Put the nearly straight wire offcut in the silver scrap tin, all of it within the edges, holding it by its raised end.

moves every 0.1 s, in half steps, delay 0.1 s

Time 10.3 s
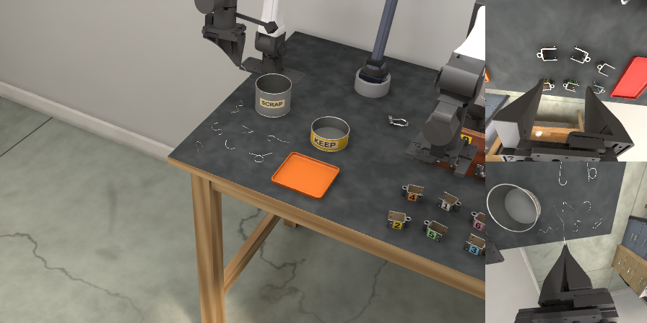C541 R492720597499599488463489408000 L602732509499600500587501451075

R561536604
R558560568507492491500
R549574534513494491500
R534574505515496492500
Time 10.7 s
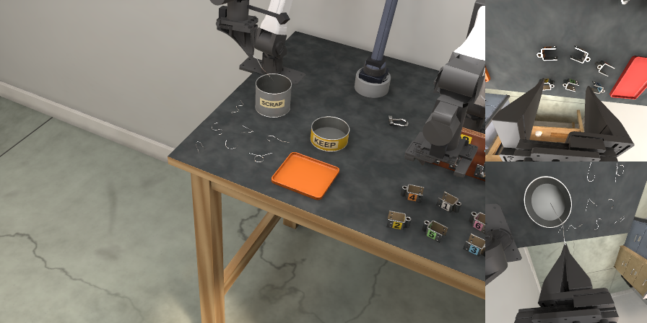C541 R501726613502599489465490407000 L602732509499600500587501451075

R520568489512500495500
R507554481509504498500
R501538482
R498522485
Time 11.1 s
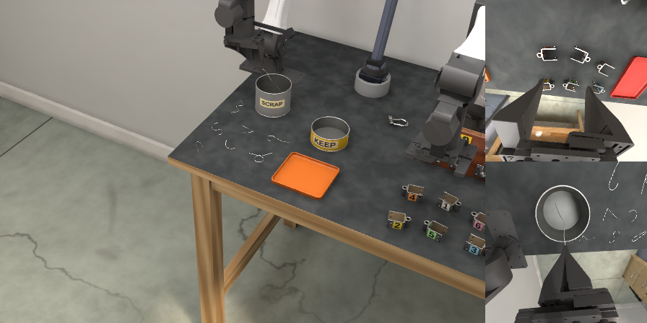C541 R506735613507600498468500405000 L602732509499600500587501451075

R494512490499504504500
hold
hold
R499504496
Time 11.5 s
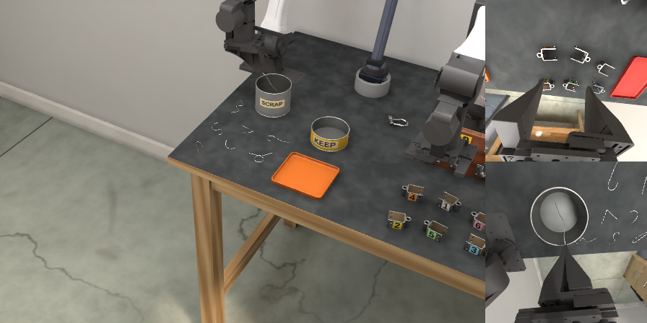C541 R505737612507600497467500406000 L602732509499600500587501451075

R502506494
R506512493
R508518494
R510522492501504504500
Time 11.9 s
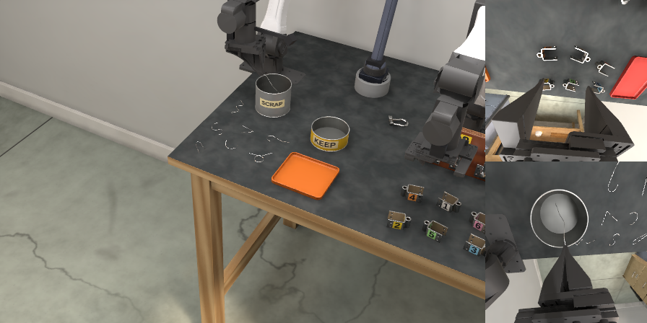C541 R506738612507600497467500406000 L602732509499600500587501451075

R513526491498504506500
R513526489
R511524489498506508500
R506518487
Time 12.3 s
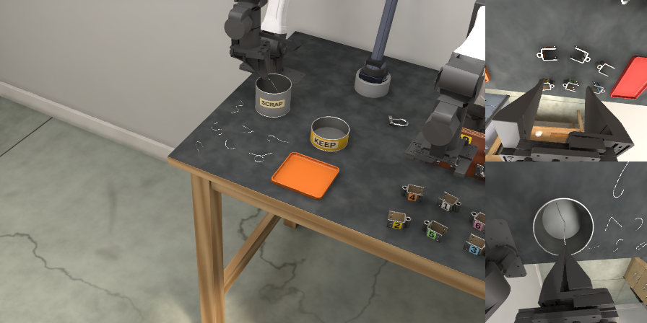C541 R509742611506600498468500405000 L602732509499600500587501451075

R501512488
R498508491
hold
hold
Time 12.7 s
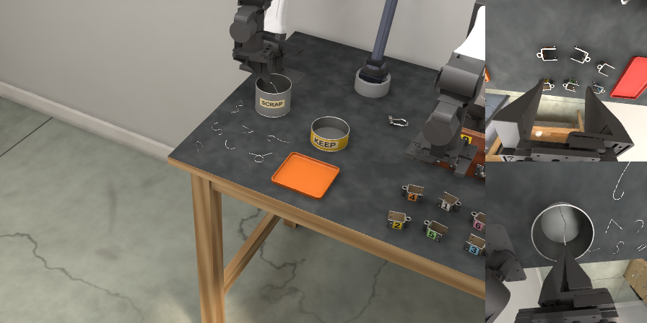C541 R510743610504600498467499406000 L602732509499600500587501451075

hold
R497502497499502502518
hold
hold
hold
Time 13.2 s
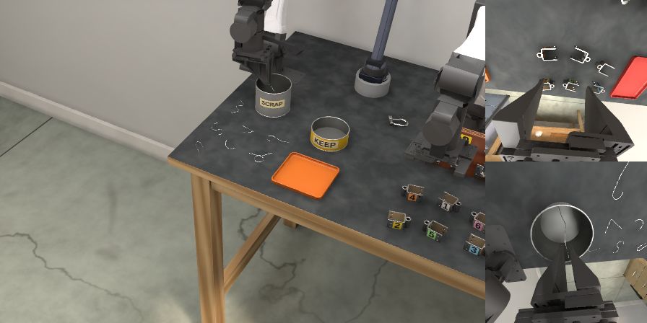C541 R510744610504600498466499406018 L602732509499600500587501451075

R499500498
R499496498
R497488497
R497474497
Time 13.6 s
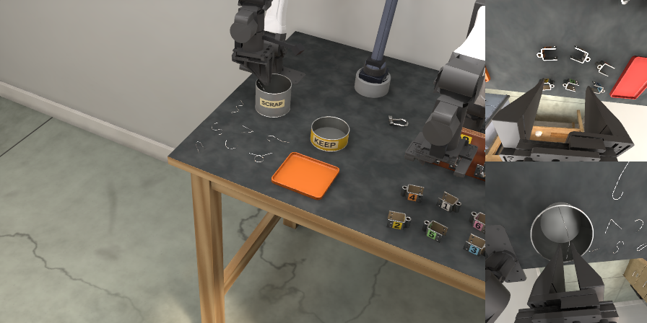C541 R510743610504600498466499406018 L602732509499600500587501451075

R498456499500502500530
R499440502
R502428507504500499537
R505426512
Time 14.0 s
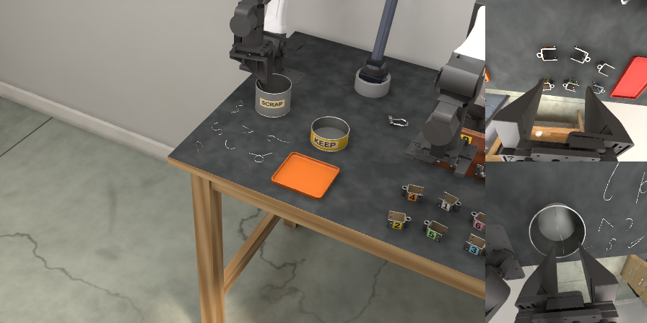C541 R509738608502600495466496406048 L602732509499600500587501451075

R506434516507500498507
R507450521
R505466520
hold
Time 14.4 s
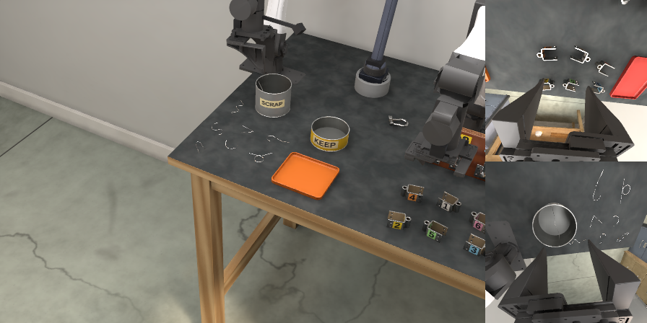C541 R509728608502600494466495406075 L602732509499600500587501451075

hold
hold
hold
hold
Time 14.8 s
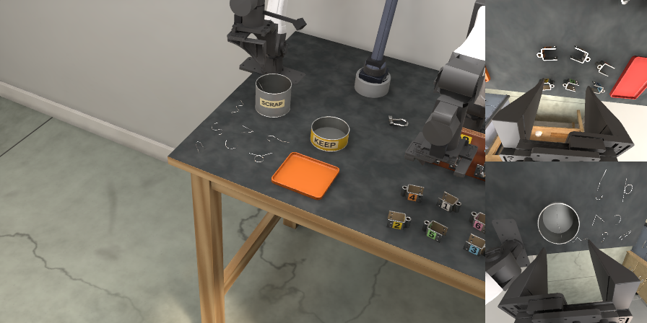C541 R510725609503600496466497406075 L602732509499600500587501451075

hold
hold
hold
hold
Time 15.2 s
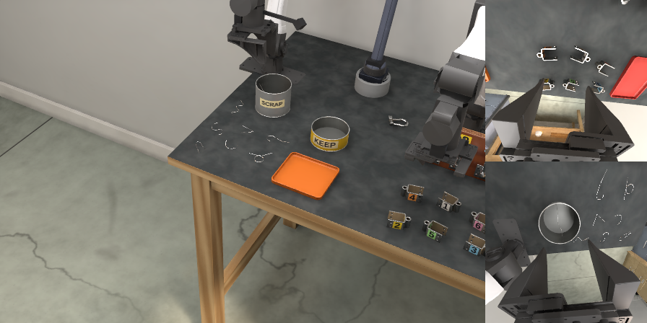C541 R510725610503600496466498406075 L602732509499600500587501451075

hold
hold
hold
hold
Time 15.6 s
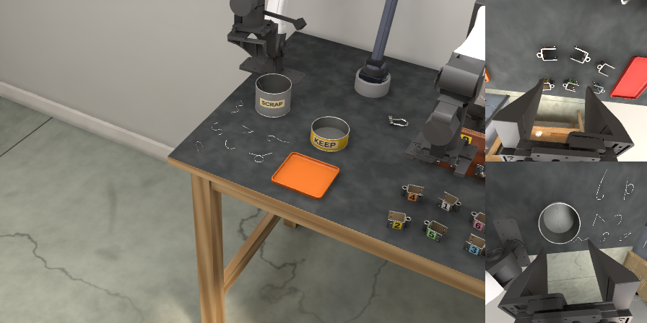C541 R510725610503600496466498406075 L602732509499600500587501451075

hold
hold
hold
hold
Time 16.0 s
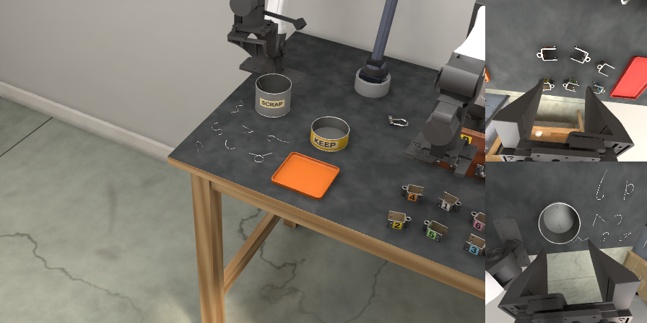C541 R510725610503600496466498406075 L602732509499600500587501451075

hold
hold
hold
hold
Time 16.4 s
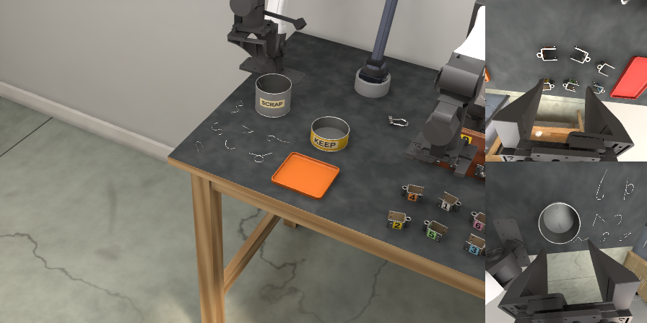C541 R510725610503600496466498406075 L602732509499600500587501451075

done
